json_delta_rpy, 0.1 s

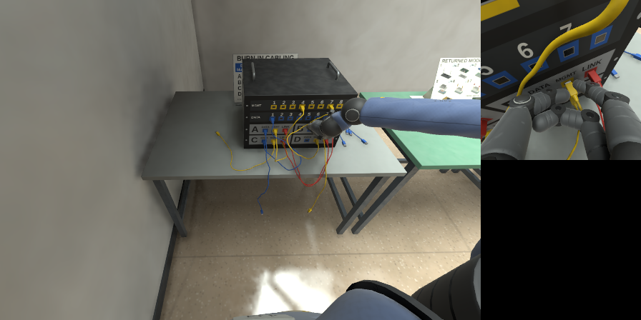R 824 -585 933, 68 -32 -66, -59 -78 -22, 0, tips 0 4 165, 15 30 179, -15 -24 120. Base. Head -14 46. Camera 131 -28 1572, 67 -16 -72, -24 -97 0

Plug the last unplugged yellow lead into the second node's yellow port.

{}
